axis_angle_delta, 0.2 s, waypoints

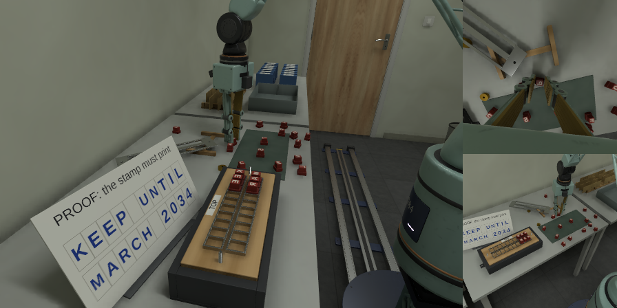R 699 -142 38, 0 0 -100, -38 -92 0, 27. Base. Camera 511 770 413, 18 -88 -43, -98 -22 3

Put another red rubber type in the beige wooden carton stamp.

position: 0.0 0.0 0.0; gripper: 1.2
